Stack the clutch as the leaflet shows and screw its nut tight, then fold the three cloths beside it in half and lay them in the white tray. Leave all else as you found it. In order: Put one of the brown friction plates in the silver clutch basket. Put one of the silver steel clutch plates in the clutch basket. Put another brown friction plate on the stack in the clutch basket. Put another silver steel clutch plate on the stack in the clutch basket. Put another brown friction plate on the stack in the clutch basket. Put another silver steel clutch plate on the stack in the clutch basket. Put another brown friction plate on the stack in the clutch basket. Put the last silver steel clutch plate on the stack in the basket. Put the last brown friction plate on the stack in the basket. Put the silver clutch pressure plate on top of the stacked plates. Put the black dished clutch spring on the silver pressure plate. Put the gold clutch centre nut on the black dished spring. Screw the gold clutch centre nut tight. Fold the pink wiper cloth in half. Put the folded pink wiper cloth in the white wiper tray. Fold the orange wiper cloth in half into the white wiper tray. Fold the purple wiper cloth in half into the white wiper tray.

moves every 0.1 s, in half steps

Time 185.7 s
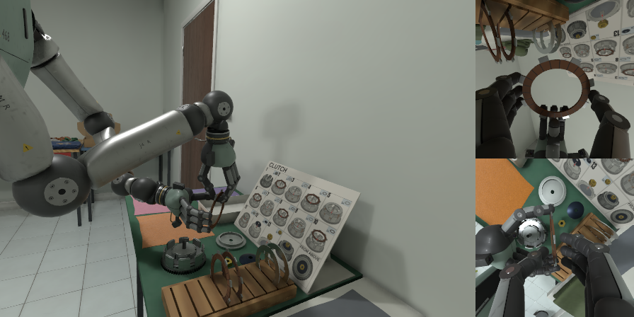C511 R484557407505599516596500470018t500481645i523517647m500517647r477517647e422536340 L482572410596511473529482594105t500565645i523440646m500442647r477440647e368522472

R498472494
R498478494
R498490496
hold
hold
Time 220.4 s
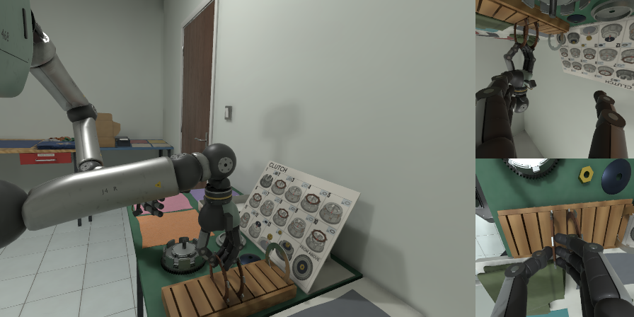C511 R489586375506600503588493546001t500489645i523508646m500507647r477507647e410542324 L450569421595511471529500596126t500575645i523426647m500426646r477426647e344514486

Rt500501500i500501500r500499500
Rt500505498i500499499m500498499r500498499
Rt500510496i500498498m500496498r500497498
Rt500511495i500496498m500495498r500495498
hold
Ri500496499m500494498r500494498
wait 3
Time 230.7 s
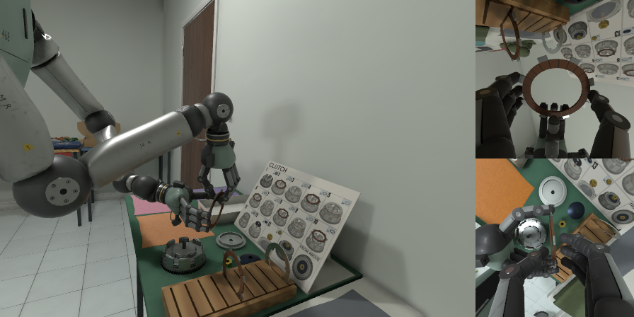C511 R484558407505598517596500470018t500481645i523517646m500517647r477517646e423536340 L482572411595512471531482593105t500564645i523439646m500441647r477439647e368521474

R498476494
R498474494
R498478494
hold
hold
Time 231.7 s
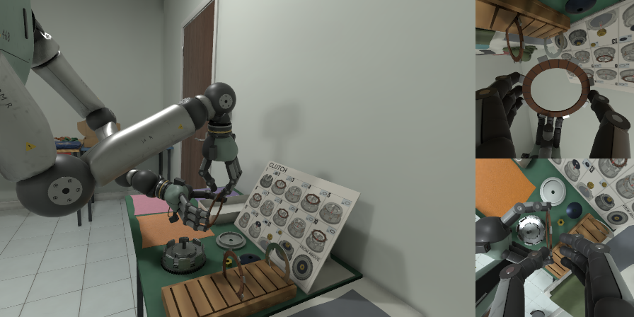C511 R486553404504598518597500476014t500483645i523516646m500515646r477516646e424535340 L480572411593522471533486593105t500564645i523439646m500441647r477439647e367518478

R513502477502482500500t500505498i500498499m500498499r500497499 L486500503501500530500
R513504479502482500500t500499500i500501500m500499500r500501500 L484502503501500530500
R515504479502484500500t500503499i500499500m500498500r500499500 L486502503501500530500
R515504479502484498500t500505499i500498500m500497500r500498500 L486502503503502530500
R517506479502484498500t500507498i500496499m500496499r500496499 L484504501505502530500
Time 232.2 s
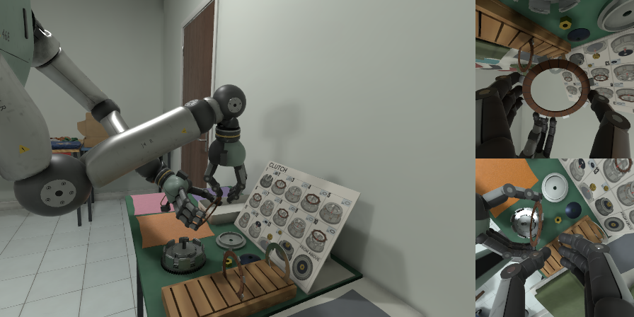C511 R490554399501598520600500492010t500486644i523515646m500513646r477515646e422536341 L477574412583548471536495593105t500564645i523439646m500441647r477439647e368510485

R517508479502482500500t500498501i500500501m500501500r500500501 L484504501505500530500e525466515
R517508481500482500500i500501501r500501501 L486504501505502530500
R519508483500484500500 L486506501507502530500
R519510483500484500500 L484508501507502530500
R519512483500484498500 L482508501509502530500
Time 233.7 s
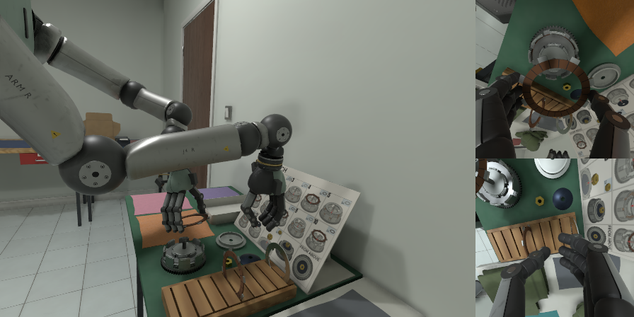C511 R514570392496599510593500536012t500484645i523515647m500514646r477514647e436527346 L463582414521597490549498587105t500564645i523439646m500441647r477439647e400494473

R534526506492490496500 L486518499517510525500
R534524506492490494500 L486526497515510523500e549482446
R534524508492490494500 L488546497511506517500e538490450
R532524508494492496500 L494562500506504510500e520510457
R524518507496494496500 L494556500
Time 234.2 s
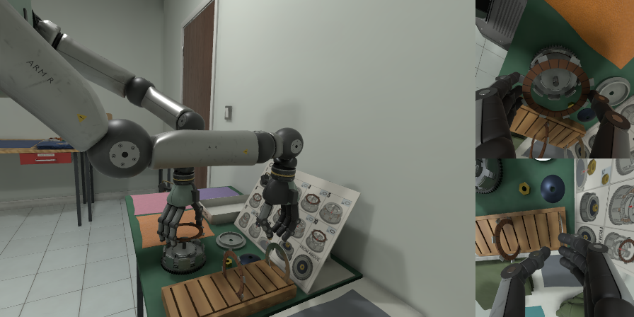C511 R525578394499600502590500545012t500484645i523515647m500514646r477514647e446519348 L460593413503600501555498583105t500564645i523439646m500441647r477439647e410492460

R514510503496496496500 L496538500
R506502500 L498518500
L496504500500500500500
hold
hold
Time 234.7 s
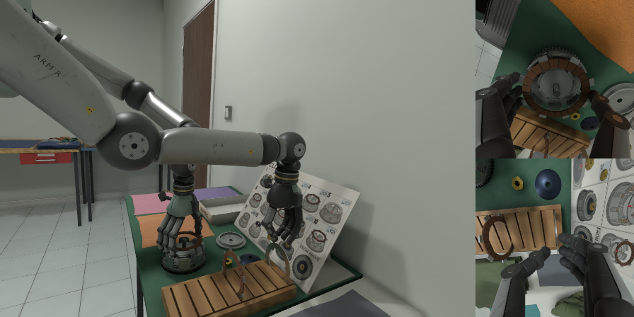C511 R527580394500600500589500546012t500484645i523515647m500514646r477514647e448517349 L460598413502600501556498583105t500564645i523439646m500441647r477439647e410495458

hold
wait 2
R496496502
L496498500
R496498502
R496498500
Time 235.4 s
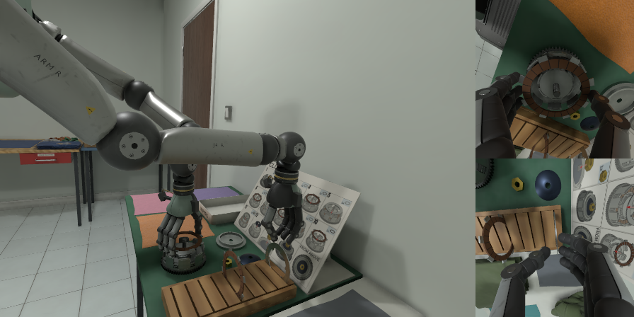C511 R527580394500600500589500546012t500484645i523515647m500514646r477514647e448517349 L460598414502600501556498583105t500564645i523439646m500441647r477439647e410495458

hold
hold
L498500500
L498502500
L498504500
L498504500502500500500
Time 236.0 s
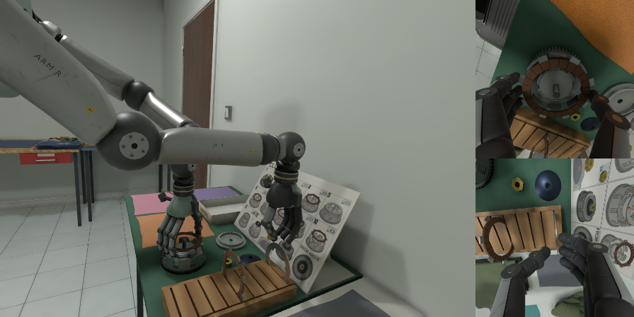C511 R527579394500600500589500546012t500484645i523515647m500514646r477514647e448517349 L460599414502600501556498583105t500564645i523439646m500441647r477439647e410495458

L498504498
L498504498
L498502498500500498500
L498500500
L496500500
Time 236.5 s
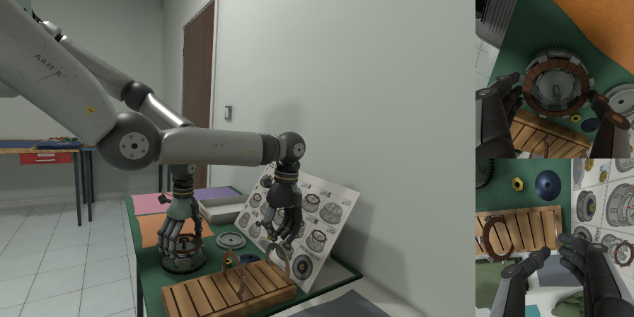C511 R527579394500600500589500546012t500484645i523515647m500514646r477514647e448517349 L460601414503600502555497583105t500564645i523439646m500441647r477439647e410496457

hold
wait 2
Lt500497501i500503501r500501500
Lt500501500i500500501m500500501r500500501
L498498500i500499500m500499500r500499500
Lm500499500r500499500
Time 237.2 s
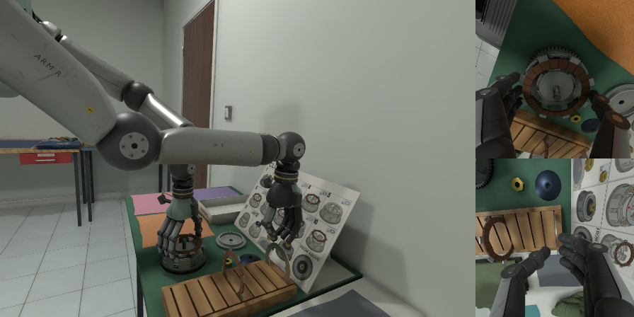C511 R527579394500600500589500546012t500484645i523515647m500514646r477514647e448517349 L460601414503600502556497583107t500565645i523438647m500441647r477438647e410496457

Lt500501500i500499500m500499500r500499500
Li500498500m500498500r500498500
Lt500505500i500495500m500494500r500495500
Lt500503500m500493500
hold
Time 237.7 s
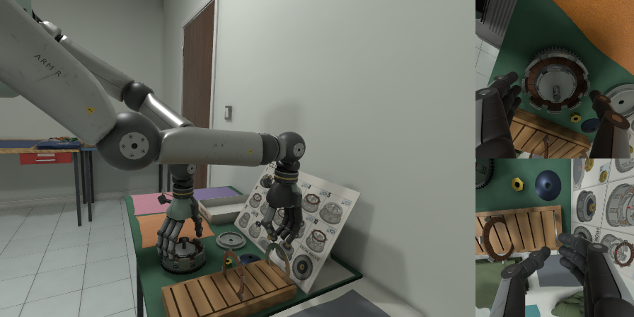C511 R527579394500600500589500546012t500484645i523515647m500514646r477514647e448517349 L460601414503600502556497583116t500569645i523433646m500435647r477434647e410496457

hold
hold
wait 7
R498500500 L498474500t500503500i500497500m500497500r500496500
L498450500t500507500i500494500m500493500r500494500
R498502500 L496430502498498496500t500506500i500494500r500494500
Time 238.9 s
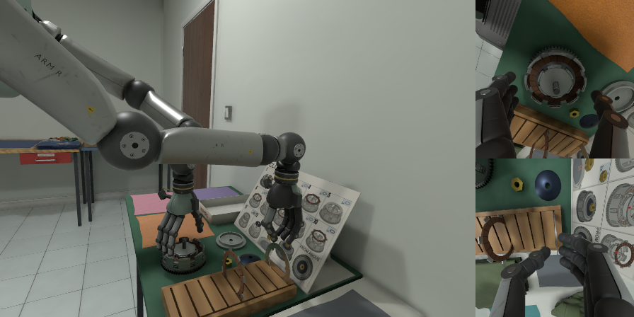C511 R527580395500600500589500546012t500484645i523515647m500514646r477514647e448517349 L460595414503600502556497583125t500572645i523429646m500429647r477429647e410494459

R498504500502500498500 L492424504494496492500
R498504500 L488436509489492483500
R496504500 L485456511485490475500
R496504502500500498500 L483470511483490471500
R498504502 L483478511481490471500
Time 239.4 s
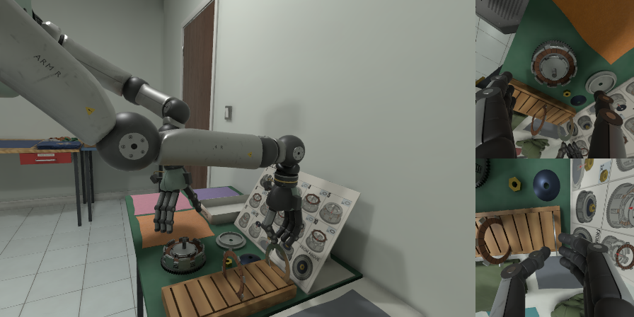C511 R528582395501600501589498546012t500484645i523515647m500514646r477514647e448517349 L458581416521597492549497587126t500576645i523426646m500425647r477426647e399490477

R498504500 L484482509481490471500
R498502498502500498500 L486484507483490471500
R498504498 L486486507482490469500
R498506498 L484488507482492469500e410512544
R498504498500500498500 L484488507482494469500e412510536
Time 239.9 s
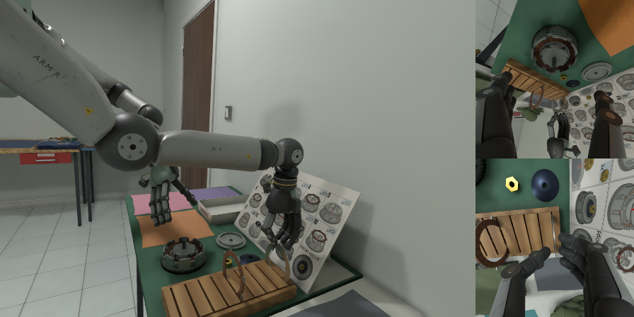C511 R528583395502600502589497546012t500484645i523515647m500514646r477514647e448518349 L455576418549585480540499592126t500576645i523426646m500426647r477426647e375494492

R498504498 L486486507482494467500e413514528
R498506498 L488488505484496465500
R498506498 L490488504486498465500
R498504496 L490486504486496465500
R498504496502500498500 L490488502486496465500
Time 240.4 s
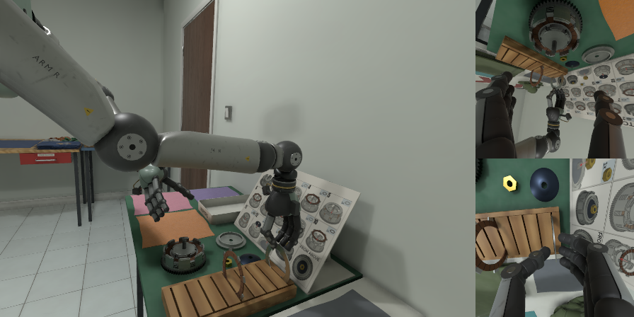C511 R528585395503600501589497546012t500484645i523515647m500514646r477514647e448518349 L452572420573562472536500593126t500576645i523426646m500426647r477426647e354499496

R498504498 L492490502486496465500
R498506498 L492490502486496465500
R498506498 L492492502488496465500
R498504498 L494494500488494465500
R498504498 L496494500488494465500
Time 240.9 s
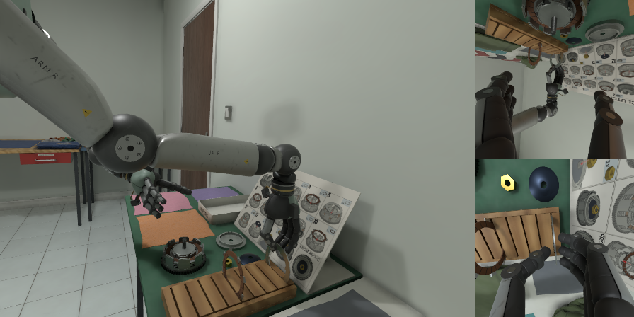C511 R528587395504600502589496546012t500484645i523515647m500514646r477514647e447518349 L451570421590532470532500595126t500576645i523426646m500426647r477426647e344507492

R498504496 L494496498488496467500
R498504496 L496498498491496472500
L496498498495496482500
L498500498498498492500
hold
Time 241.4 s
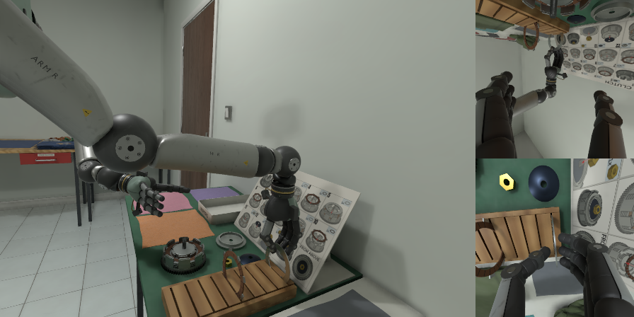C511 R528588395504600502589496546012t500484645i523515647m500514646r477514647e447518349 L450569421595511471529500596126t500576645i523426646m500426647r477426647e343515486

hold
L498498498
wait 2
R500498496
L500500496
R500498496
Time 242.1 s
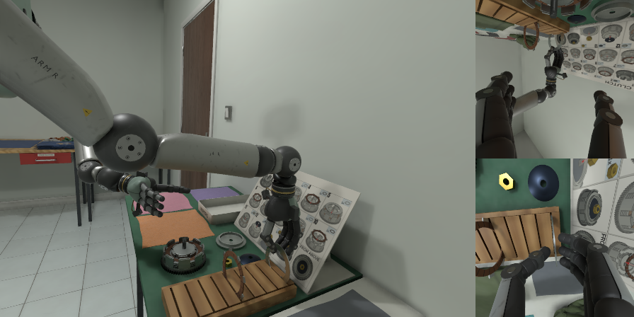C511 R528588395504600502589496546012t500484645i523515647m500514646r477514647e448518349 L450569421595511471529500596126t500576645i523426646m500426647r477426647e343515486

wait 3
Rt500503500i500496500m500497500r500496500
Rt500504500i500495500m500496500r500494500
Rt500504500i500495500m500496500
Rt500504500i500494499m500496500r500494499
Rt500504500i500494499m500496500r500494499
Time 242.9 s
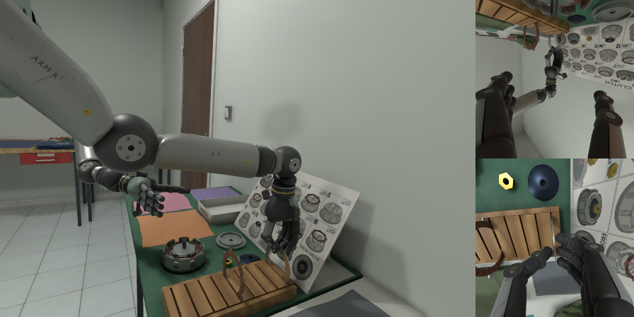C511 R528588395504600502589496546005t500488645i523509647m500510646r477509647e448518349 L450569421595511471529500596126t500576645i523426646m500426647r477426647e343515486

Rt500504500i500495500m500496500r500495500
Rt500502500m500495500
Rt500502499i500500499m500500499r500499500
Rt500506497i500498498m500499499r500498498
Rt500510495i500496498m500498498r500496497
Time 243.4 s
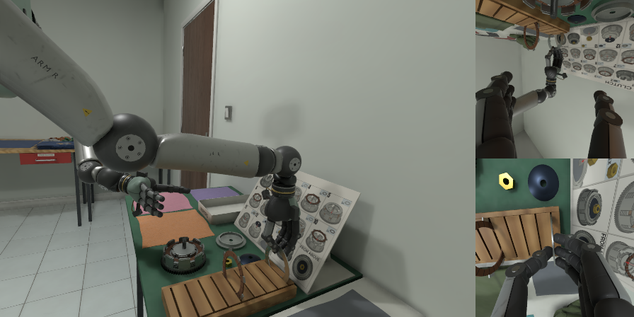C511 R528588395504600502589496546000t500489645i523507646m500507646r477506647e448518349 L450569421595511471529500596126t500576645i523426646m500426647r477426647e343515486

Rt500510495m500497498r500495497
Ri500495498m500496499
Rt500509496
hold
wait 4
R498496498
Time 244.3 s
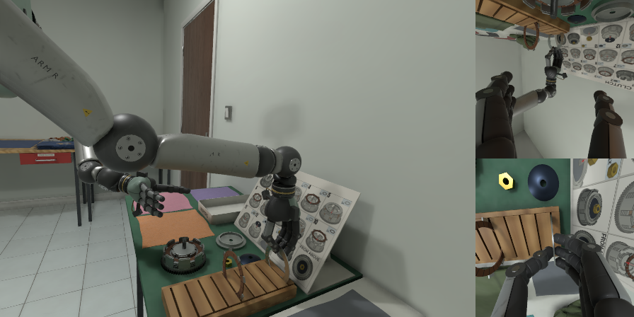C511 R528588395504600502589496546000t500491644i523506646m500506646r477506646e448518349 L450569421595511471529500596126t500576645i523426646m500426647r477426647e343515486

R498492498
R498486496
R498480496
R498474498
R498470498
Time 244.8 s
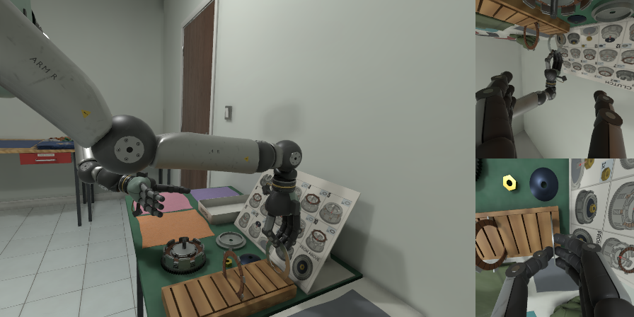C511 R528584395504600502589495546000t500491644i523506646m500506646r477506646e447519348 L450569421595511471529500596126t500576645i523426646m500426647r477426647e343515486

R498466498500500498500
R498462500
R490452506
R481446513
R469450520
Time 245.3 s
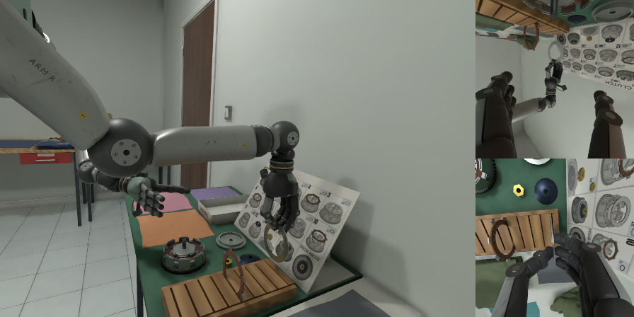C511 R525572397505600502589494546000t500491644i523506646m500506646r477506646e446520348 L450569421595511471529500596126t500576645i523426646m500426647r477426647e343515486

R461456524 L498498498
R457462528
R455466528
R451472524
R447476521500502500500
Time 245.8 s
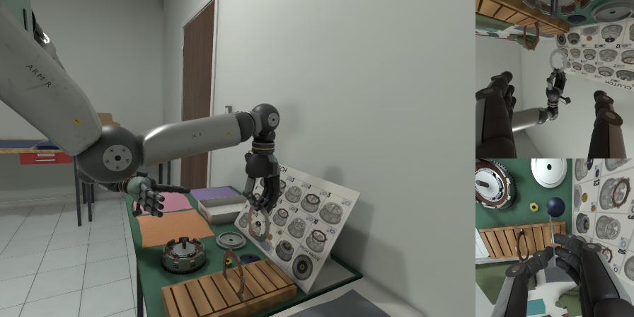C511 R513563405505600502589494546000t500491644i523506646m500506646r477506646e441523349 L450569421595511471529500596126t500576645i523426646m500426647r477426647e343515486

R443482517502508502500
R443486515504516502500
R450488510506520502500
R458490508506524502500
R466494504504524504500
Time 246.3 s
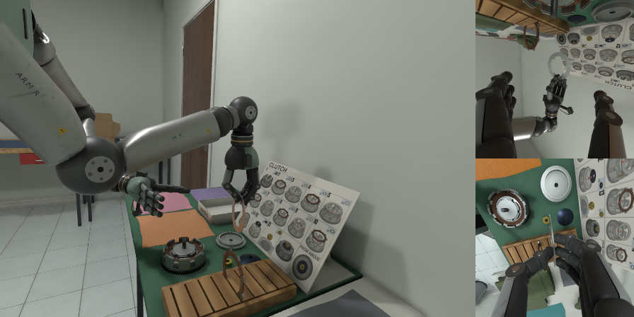C511 R499560409505600506595494530000t500491644i523506646m500506646r477506646e433528347 L450569421595511471529500596126t500576645i523426646m500426647r477426647e343515486

R470496501504524504500
R472496499506524504500
R474494497506524502500
R474496497506524502500
R478496495506524502500
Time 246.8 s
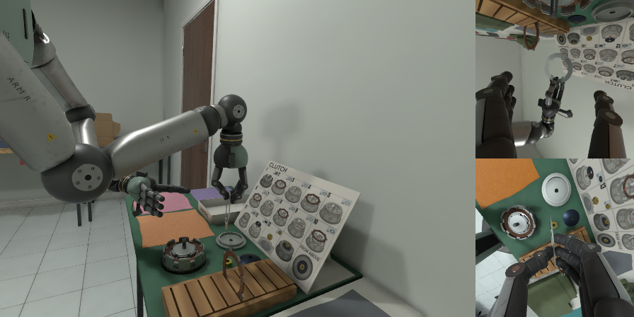C511 R492559409504599510600495507000t500491644i523506646m500506646r477506646e429531345 L450569421595511471529500596126t500576645i523426646m500426647r477426647e343515486

R480498495504526504500
R480496495504524504500
R482496493506524502500
R482498491506524502500
R482498491506524502500
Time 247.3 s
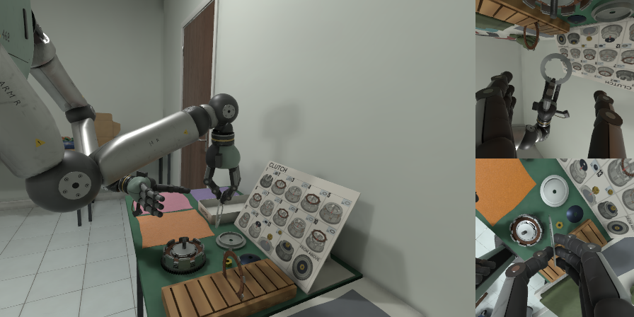C511 R487559408505599514599498483000t500491644i523506646m500506646r477506646e426534341 L450569421595511471529500596126t500576645i523426646m500426647r477426647e343515486

R482498493504524502500
R488498493504518502500
R494498492502512502500
R496498496
hold
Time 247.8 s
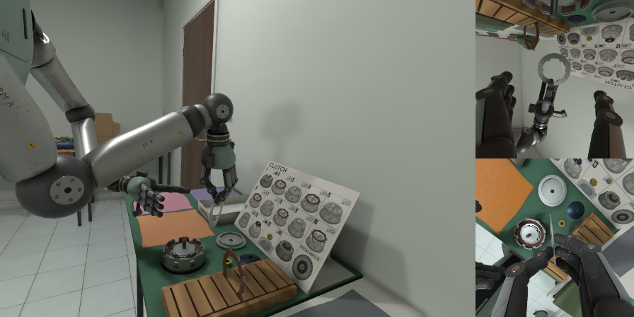C511 R485559407505599516596500471000t500491644i523506646m500506646r477506646e425535339 L450569421595511471529500596126t500576645i523426646m500426647r477426647e343515486

R498498498t500508497i500494498m500497499r500494498
hold
hold
L517498489
L537498482498500500500e533508488
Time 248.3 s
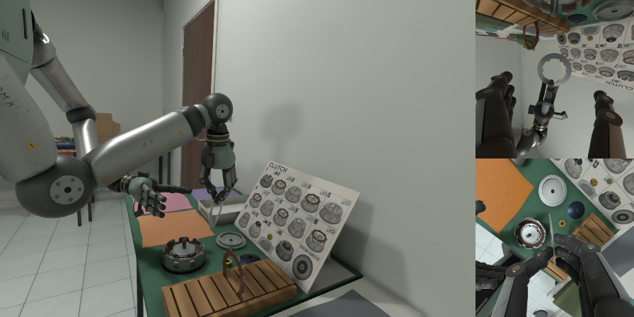C511 R484559407505599516596500471000t500490645i523506646m500506646r477505646e425535339 L453569420595511471529501596126t500576645i523426646m500426647r477426647e344516485

R500498496502500500500 L555500477498500502500e547512484
L565502473498500504500
L569504471
R498498498 L571502475
L569504475
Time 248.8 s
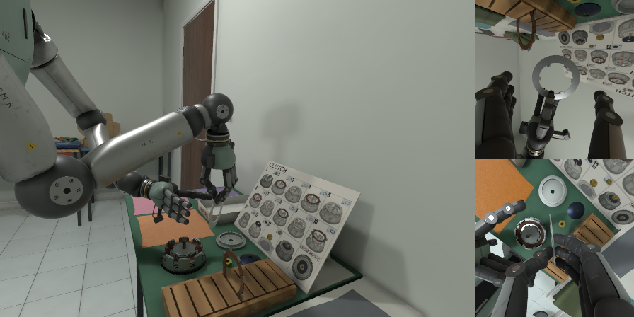C511 R484559407505599516596500471000t500490645i523506646m500506646r477505646e424535339 L471570414595512471529503596126t500576645i523426646m500426647r477426647e357520479

L567506475
L553504481
L533502488500498502500
L514500495
L502500496500500500500
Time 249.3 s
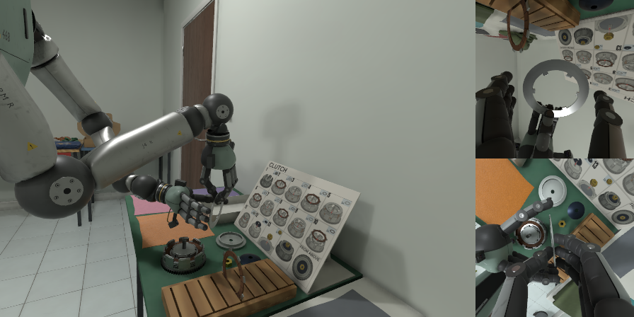C511 R485559407505599516596500471000t500490645i523506646m500506646r477505646e424535339 L482572410595512472528503596126t500576645i523426646m500426647r477426647e365523473

hold
L496498498
hold
hold
L498500498498500498500t500498500i500502500m500502500r500502500
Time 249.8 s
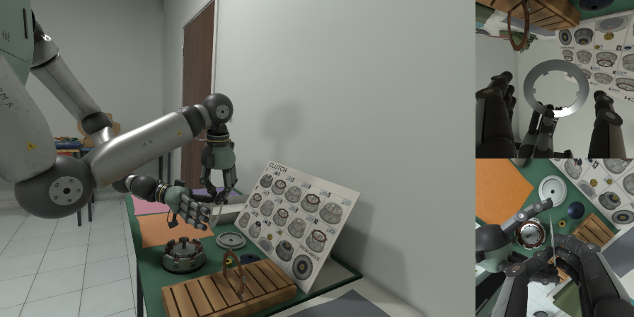C511 R484559407505599516596500471000t500490645i523506646m500506646r477505646e424535339 L482572410595512471529503596126t500576645i523426646m500426647r477426647e365523473

L498500498498498496500t500495500i500506500m500506500r500505500
Lt500492500i500509500m500509500r500508500
L498498500t500490500i500510500m500510500r500510500
Lt500490500i500511500m500510500r500511500
Lt500492500i500511500m500510500r500511500
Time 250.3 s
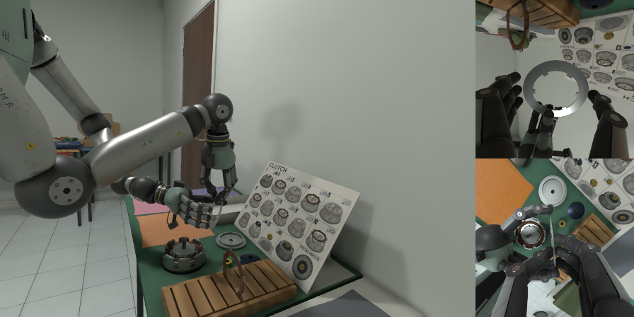C511 R484559407505599516596500471000t500490645i523506646m500506646r477505646e424535339 L481572411595510472528503596107t500564646i523440647m500439647r477440647e365523472

Lt500493500i500505500m500509500r500509500
Lt500505500i500505500m500498500r500504500
Lt500503500i500501500m500499500r500499500
Lt500499501i500502500m500501500r500499500
Lt500492501i500504500m500506500r500504500
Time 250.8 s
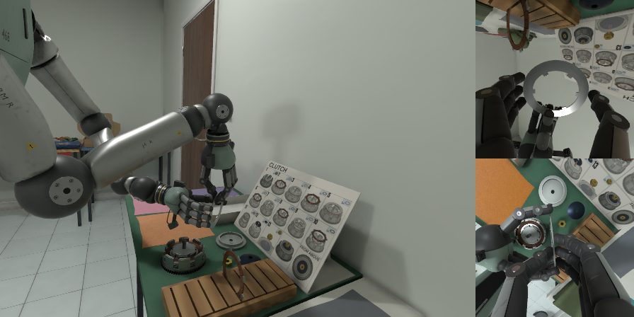C511 R484559407505599516596500471000t500490645i523506646m500506646r477505646e424535339 L481572411595510472528503596106t500565646i523445647m500441647r477444647e365523472

Lt500491501i500505500
Li500505500m500506500r500505500
Lt500492500i500505500m500506500r500504500
hold
hold
hold
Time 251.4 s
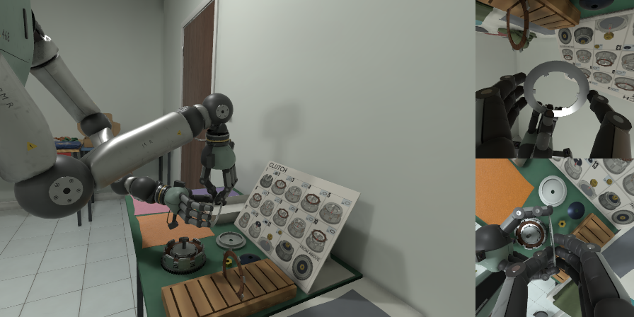C511 R484559407505598517596500471000t500490645i523506646m500506646r477505646e424535339 L481572411595510472528503596102t500563645i523447646m500443646r477447647e365523472

Ri500494496m500498499r500494497
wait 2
Rt500504498i500497499m500499500r500497499
Rt500499500i500500501m500500501r500500501
Rm500501500r500501500
Rt500499500i500501500
Rm500501499r500501499
Rt500499500i500502500m500502500r500502500
Rt500495500i500505500m500506500r500505500
Rt500491500i500509500m500509500r500510500
Rt500492500m500508500
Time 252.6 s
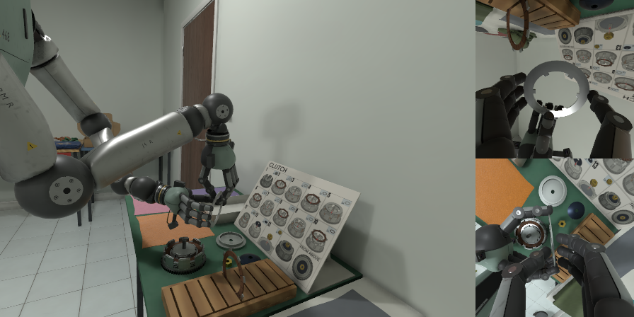C511 R484559407505599516596500471012t500484645i523513646m500513646r477513646e424535339 L481572411595510472528503596102t500563645i523447646m500443646r477447647e365523472

Rt500496500
hold
hold
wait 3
R498494498
R498488496
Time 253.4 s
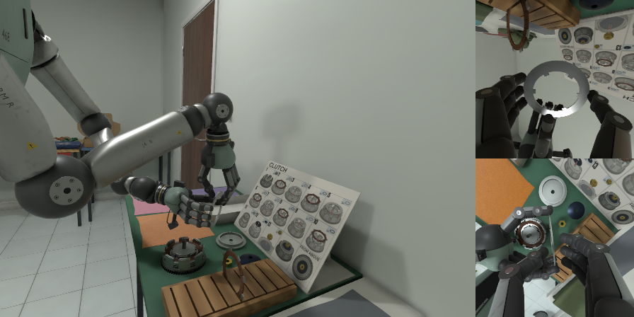C511 R484558407505599516596500471018t500481645i523516646m500517646r477517647e424535339 L481572411595510472528503596102t500563645i523447646m500443646r477447647e365523472

R498482494
R498476494
R498472494
R498478496
R498488496
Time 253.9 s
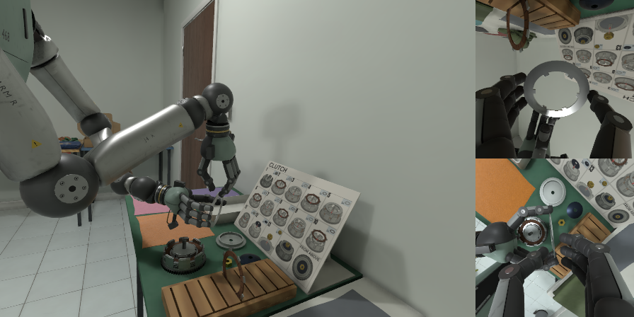C511 R484553406505598516596500471018t500481645i523516646m500517646r477517647e427535338 L481572411595510472528503596102t500563645i523447646m500443646r477447647e365523472

hold
hold
hold
R502500492500496500500t500503500i500498500m500498500r500497500 L496498498502502506500
R505502482502492500500t500503499i500499500m500499500r500499500 L492498500507504514500
R507504476502488500500t500501500 L488498503509504522500e508466536
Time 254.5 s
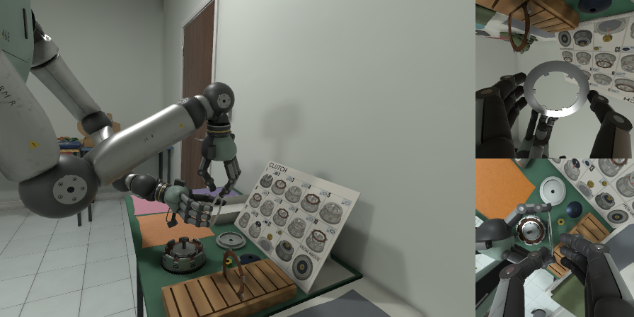C511 R485553404505598517597500474016t500482645i523515646m500516646r477516647e426535338 L481572411594516471529503596102t500563645i523447646m500443646r477447647e365521474

R507506472502484500500t500501500r500499500 L486500503511504525500
R509508470504482500500t500505498i500498499m500498499r500497499 L486500503511506527500
R508508468504482500500t500501500i500501500m500501500r500499500 L486502503511506527500
R509508470502484498500t500503499i500498500m500499500r500499500 L486502505511506527500
R509510472500484498500t500505498i500497499m500498499r500498499 L486504503511506527500
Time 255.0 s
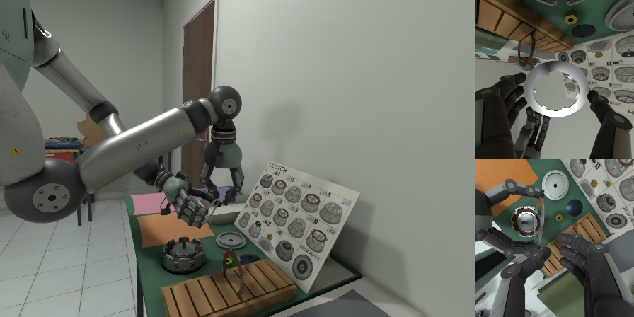C511 R488555397502598520599500490013t500485644i523515646m500515646r477514646e422537337 L477573412586542470533501594102t500563645i523447646m500443646r477447647e367511484

R509510472500484500500t500506498i500496499m500496499r500497499 L486502503511504527500
R509510472500484500500t500498501i500500501m500500501r500501500 L486504501511504527500
R509512474502482500500i500502501 L486504501511504527500
R509512476502482500500r500502501 L486506501511504527500
R507512478500484500500 L484506501511504527500
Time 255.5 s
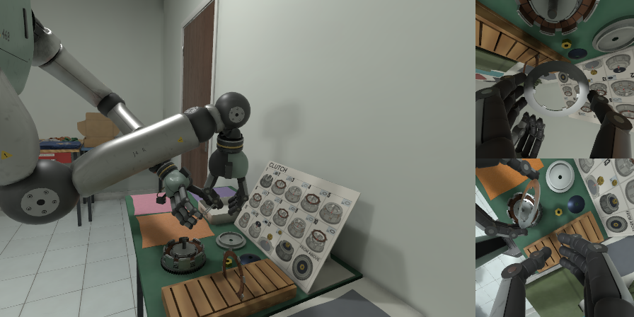C511 R491559390499598521600500506012t500485644i523514646m500515647r477514646e420537337 L473576413571565472536500593102t500563645i523447646m500443646r477447647e372504487

R507514478500484498500 L484506501511504527500
R509514478498484498500 L484508501511502527500
R509512480496484498500 L484508501513502527500
R509510482496484498500 L484506499513502529500
R507510484494484498500 L486504499511500529500e557478475
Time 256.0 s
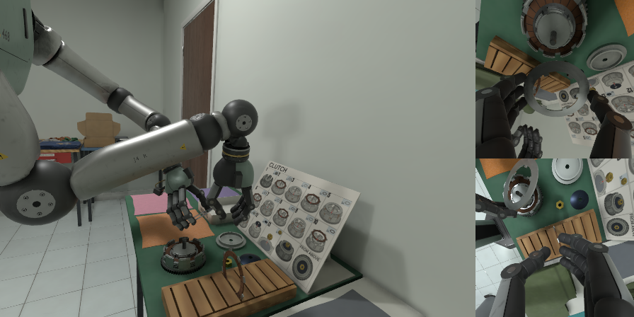C511 R493563385497598518598499522013t500484645i523515646m500515647r477515647e420537337 L469578413550584479539500592102t500563645i523447646m500443646r477447647e383499484

R505510486492486496500 L486506499511500527500
R505510486492486496500 L484508499513502527500
R503512488492486496500 L482508499513502527500
R503512488490486496500 L482508499511502529500
R503514488490486496500 L484510499511502529500
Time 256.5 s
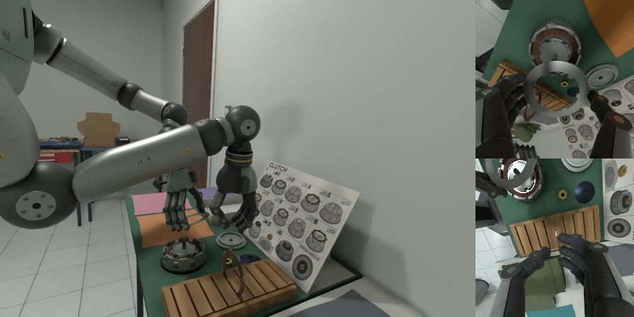C511 R495566381498600509594499535013t500484645i523515646m500515647r477515647e422537334 L464581414526596488540500592102t500563645i523447646m500443646r477447647e397495476

R504516490490486496500 L486512499513500527500
R504522490490486496500 L484518499513500527500e553482447
R504528490492488496500 L484526499511502525500e551478447
R502536492494492496500 L490544498509502520500e534496450
R498540496496496498500 L492562500507500512500
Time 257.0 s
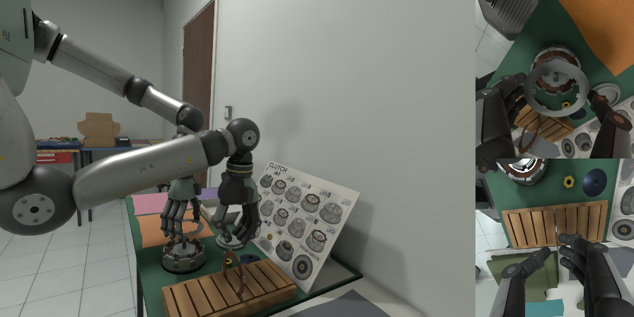C511 R497574378500600501589500546013t500484645i523515646m500515647r477515647e423538330 L461589414503600498541501591102t500563645i523447646m500443646r477447647e409492462

R498532498 L492556500
R498520500 L496538500500500500500
R496508502 L498518500
R496502500 L498504500
hold
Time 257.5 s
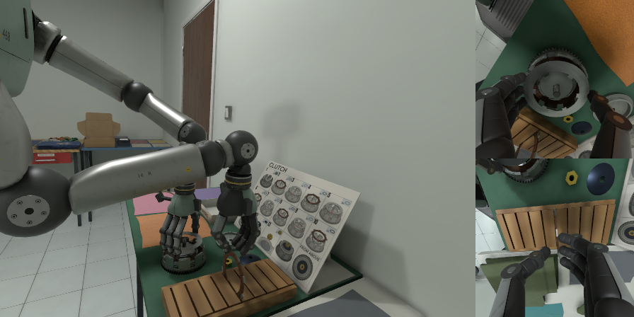C511 R497580378500600500589500546013t500484645i523515646m500515647r477515647e422538330 L460598414501600499541501591102t500563645i523447646m500443646r477447647e409496458

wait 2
R498498500
hold
R498498502 L498498502
hold
R498498502
L496496500
